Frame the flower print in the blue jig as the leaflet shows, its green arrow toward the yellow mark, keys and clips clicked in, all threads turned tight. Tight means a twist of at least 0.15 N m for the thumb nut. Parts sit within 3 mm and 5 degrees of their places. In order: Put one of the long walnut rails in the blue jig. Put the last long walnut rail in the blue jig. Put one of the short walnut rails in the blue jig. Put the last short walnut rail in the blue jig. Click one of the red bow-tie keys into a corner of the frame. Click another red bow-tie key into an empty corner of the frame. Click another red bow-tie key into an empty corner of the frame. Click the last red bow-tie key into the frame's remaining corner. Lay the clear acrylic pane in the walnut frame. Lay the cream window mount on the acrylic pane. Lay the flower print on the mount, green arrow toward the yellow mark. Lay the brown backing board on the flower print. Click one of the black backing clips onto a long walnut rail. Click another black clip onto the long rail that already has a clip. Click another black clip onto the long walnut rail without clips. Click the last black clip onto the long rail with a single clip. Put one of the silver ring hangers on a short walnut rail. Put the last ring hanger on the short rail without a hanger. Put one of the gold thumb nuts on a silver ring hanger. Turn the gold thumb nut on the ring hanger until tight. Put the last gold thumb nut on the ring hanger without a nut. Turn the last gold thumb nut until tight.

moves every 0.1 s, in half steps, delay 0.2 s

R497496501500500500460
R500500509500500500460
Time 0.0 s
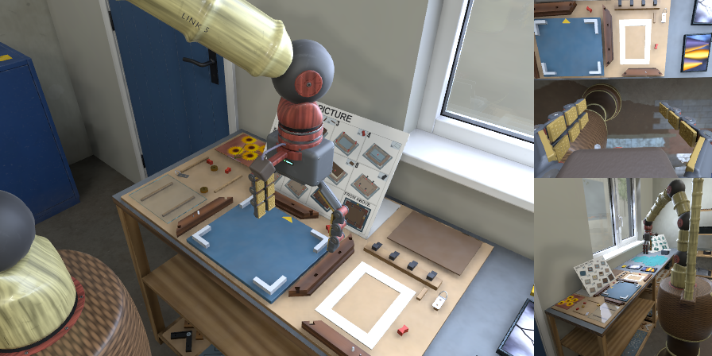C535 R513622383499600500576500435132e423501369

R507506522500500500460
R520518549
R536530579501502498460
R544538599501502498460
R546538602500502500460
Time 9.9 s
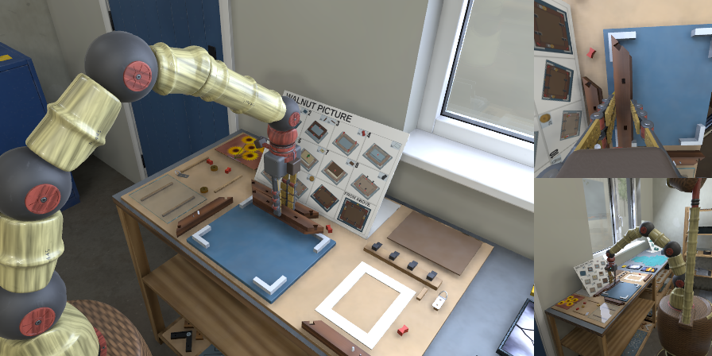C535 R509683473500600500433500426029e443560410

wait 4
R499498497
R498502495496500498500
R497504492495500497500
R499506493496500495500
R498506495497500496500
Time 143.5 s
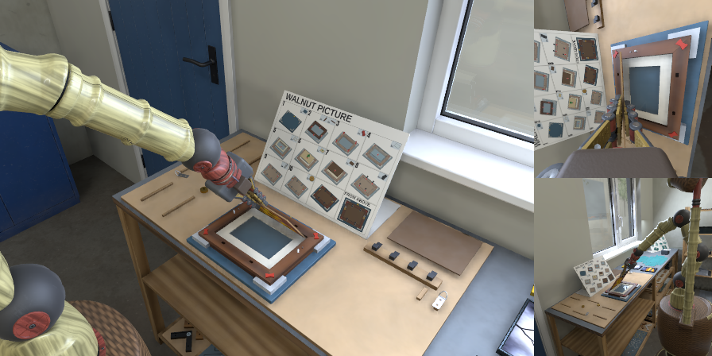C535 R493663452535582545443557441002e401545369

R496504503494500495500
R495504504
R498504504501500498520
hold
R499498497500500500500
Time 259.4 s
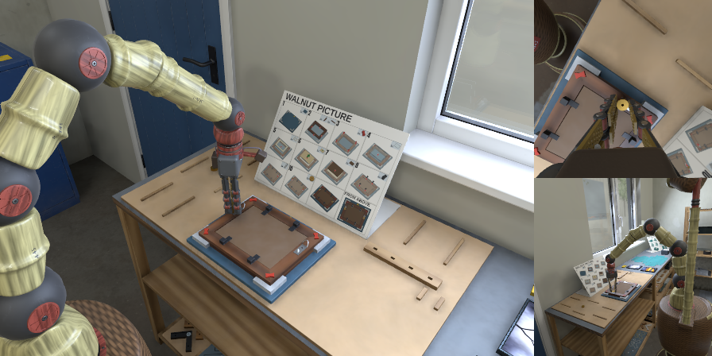C535 R476685478499600500520500598022e426555408

R499496497498614499500
R499496497500614500500
R499496497500612500500
R499496497500612500500
R499496497500614500510
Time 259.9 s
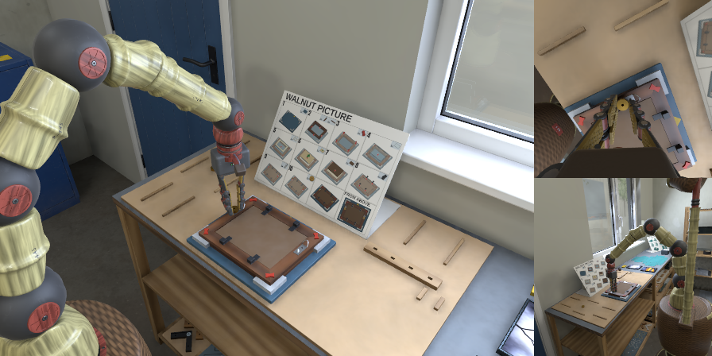C535 R476685478500600500595500532022e426555408

R499496497502614501507
R501496498502606501500
R501496498500566500500
R499496497500524500500
R499498497
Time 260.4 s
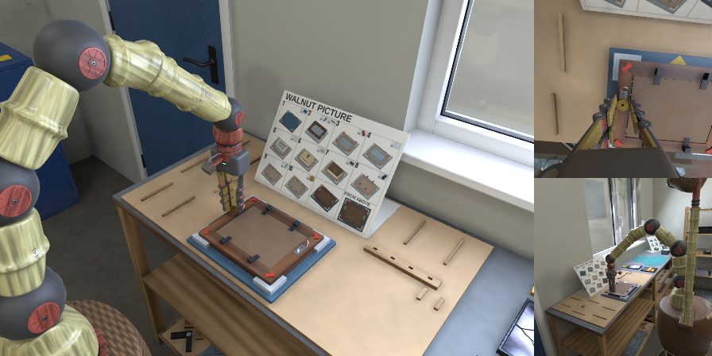C535 R476685478500600500579500439027e426554408

hold
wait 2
R499498497
R499500497500492500500
R501500498500454500500
R501500498500412500500
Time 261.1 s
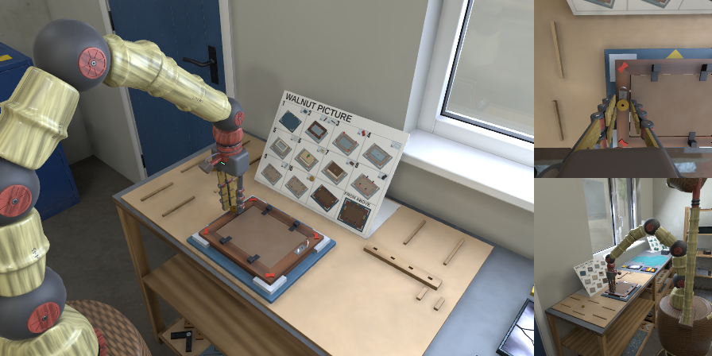C535 R476685478500600500576500435029e426555408

R499498497500392500500
R500496496500388500500
R499496497500386500500
R501496498500386500500
R501496498500388500500
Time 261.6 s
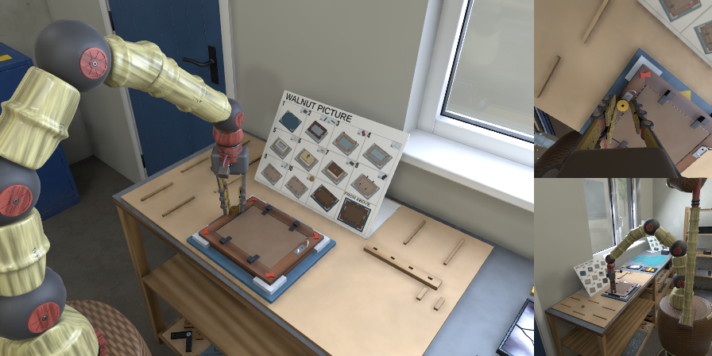C535 R476686478500600500600500504029e426555408

R501496498502388501500
R499498497502386501500
R499498497500386500500
R499496497500388500500
R501496498500388500487
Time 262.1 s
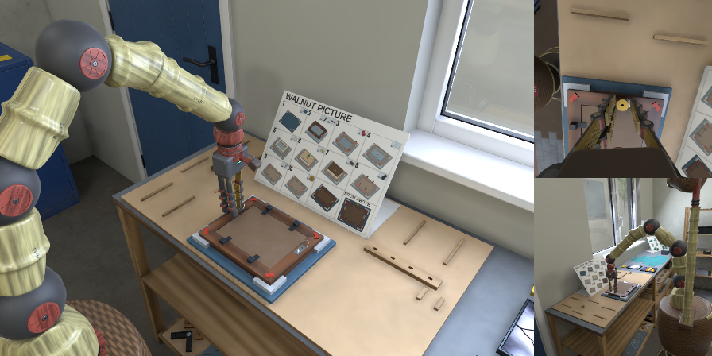C535 R476686478499600500546500589029e426555408

R502496496503388499500
R501498498502402501500
R499496497500480500500
R499496497500564500500
R499496497500604500500
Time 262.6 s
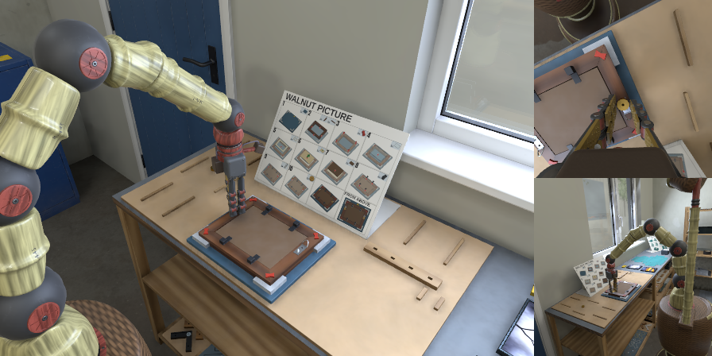C535 R476686478499600500450500586029e426555408

R502498496500612500500
R502498496500614500500
R502498496500614500500
R502496496500612500490
R500496496500612500500
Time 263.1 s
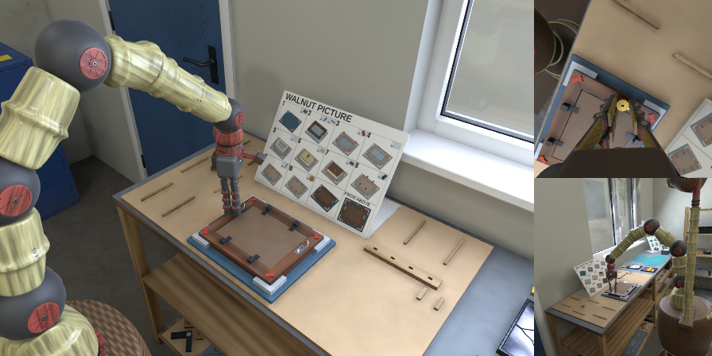C535 R475686478499600500530500595022e426555408

R499496497500614500500
R499496497500614500500
R499496497500612500500
R499496497500612500510
R499496497500614500506
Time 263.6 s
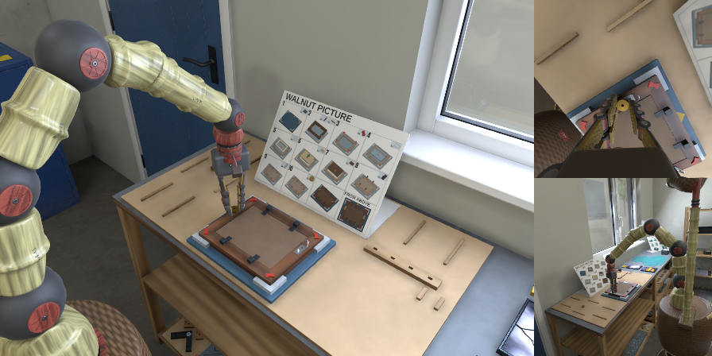C535 R476686478500600500598500522022e426555408

R501496498500598500500
R501496498500520500500
R499498497502436501500
R499498497502394501500
R501496498500388500500
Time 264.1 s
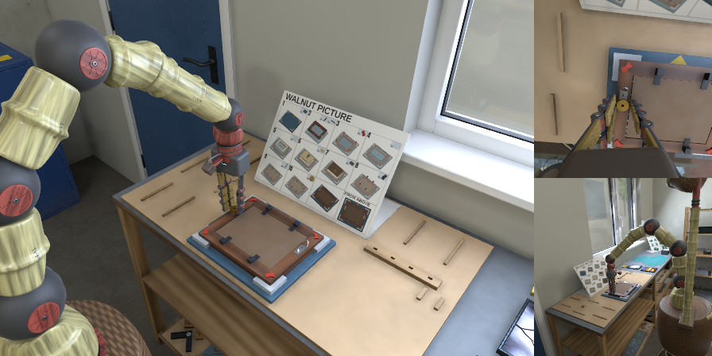C535 R476686478500600499585500448028e426555408

R501496498500388500500
R499498497500386500500
R499498497500386500500
R501496498500388500500
R501496498502388501500
